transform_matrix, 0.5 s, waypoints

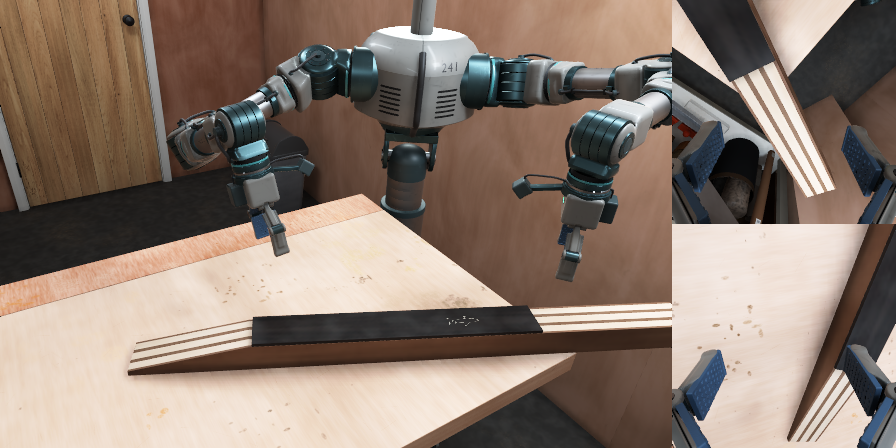R 509 -259 1083, 14 24 -96, 84 49 24, 96. L 533 233 1111, -1 0 -100, -96 28 1, 96. Camera 1292 -97 1601, -86 -6 -51, -8 100 3
right matrix: -0.531 0.836 0.139 0.509 0.837 0.491 0.240 -0.259 0.132 0.244 -0.961 1.083; gripper: 0.096
left matrix: -0.279 -0.960 -0.014 0.533 -0.960 0.279 0.005 0.233 -0.001 0.015 -1.000 1.111; gripper: 0.096

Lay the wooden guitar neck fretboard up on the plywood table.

right matrix: -0.169 0.985 -0.011 0.633 0.986 0.169 -0.008 -0.174 -0.006 -0.012 -1.000 1.060
left matrix: 0.180 -0.984 -0.013 0.551 -0.984 -0.180 0.006 0.263 -0.008 0.011 -1.000 1.063
